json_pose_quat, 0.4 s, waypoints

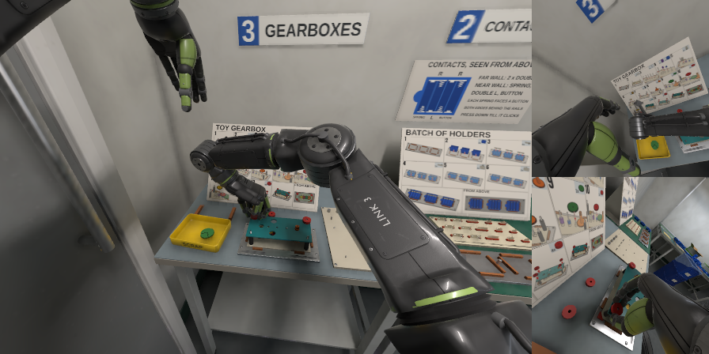R 525 -198 61, -2 -3 -100, -50 -86 3, 17, tips 15 30 124, 24 61 126, 6 63 125, -10 43 56, -22 41 51. L 523 -82 391, -1 0 -100, -94 34 1, 96, tips 15 12 123, 21 -106 124, 4 -106 125, -13 -107 121, -28 -104 102. Base. Camera 105 -39 445, 79 -37 -50, -42 -91 0
{"right": {"position": [0.525, -0.198, 0.061], "rotation": [0.016, 0.965, -0.262, -0.005], "gripper": 0.017, "thumb": [0.015, 0.030, 0.124], "index": [0.024, 0.061, 0.126], "middle": [0.006, 0.063, 0.125], "ring": [-0.010, 0.043, 0.056], "little": [-0.022, 0.041, 0.051]}, "left": {"position": [0.523, -0.082, 0.391], "rotation": [0.005, 0.576, -0.817, -0.002], "gripper": 0.096, "thumb": [0.015, 0.012, 0.123], "index": [0.021, -0.106, 0.124], "middle": [0.004, -0.106, 0.125], "ring": [-0.013, -0.107, 0.121], "little": [-0.028, -0.104, 0.102]}, "base": [0.000, 0.000, 0.000]}

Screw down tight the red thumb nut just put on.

{"right": {"position": [0.525, -0.199, 0.062], "rotation": [0.015, 1.000, -0.024, -0.006], "gripper": 0.028, "thumb": [0.015, 0.024, 0.124], "index": [0.025, 0.068, 0.126], "middle": [0.006, 0.069, 0.125], "ring": [-0.011, 0.042, 0.056], "little": [-0.021, 0.041, 0.051]}, "left": {"position": [0.523, -0.082, 0.390], "ring": [-0.013, -0.106, 0.121], "little": [-0.028, -0.103, 0.103]}}
